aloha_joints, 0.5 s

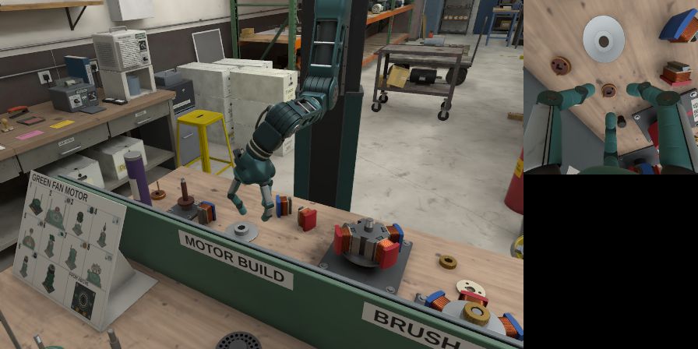R joints 17 10 89 -34 -82 -116, 433 -164 886, -1 3 -100, -17 99 3, 55, tips 0 -36 152, 31 18 153, -31 18 152. Torso joints 809. Base. Camera 1159 -12 1383, -87 -17 -47, -17 98 -3
[0.289, 0.174, 1.553, -0.596, -1.426, -2.032, 0.37, 0.000, -0.036, 0.152, 0.031, 0.018, 0.153, -0.031, 0.018, 0.152, 0.809, 0.000, 0.000, 0.000]

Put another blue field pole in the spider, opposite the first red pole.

[0.635, 0.121, 1.585, -0.491, -1.210, -2.316, 0.37, 0.000, -0.036, 0.152, 0.031, 0.018, 0.153, -0.031, 0.018, 0.152, 0.809, 0.000, 0.000, 0.000]
